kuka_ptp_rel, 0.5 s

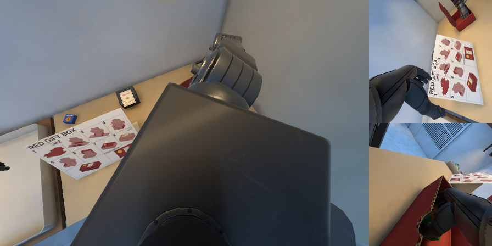R joints 20 68 -112 87 -114 -32 142, 158 -330 800, 16 0 -99, 46 89 7, 53, tips 13 6 105, 18 71 105, 4 71 105, -10 71 102, -23 68 92. L joints 55 38 -42 77 85 -77 -67, 601 200 1152, 24 2 -97, -6 100 1, 67, tips 13 1 104, 18 -79 105, 3 -79 105, -11 -80 102, -23 -79 90. Torso joints 932. Base. Head -66 68. Camera 76 -53 1576, 15 -34 -93, -91 -40 0

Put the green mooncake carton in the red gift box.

R: GRIP(60.0)
R: SET_thumb({thumb_x 0.4, thumb_y -26.3, thumb_z 3.1})
R: SET_index({index_x 0.2, index_y 14.3, index_z 0.4})
R: SET_middle({middle_x 0.3, middle_y 11.0, middle_z 1.1})
R: SET_ring({ring_x -0.3, ring_y 7.6, ring_z 0.5})
R: SET_little({little_x 0.0, little_y 4.2, little_z 0.0})
L: GRIP(67.8)
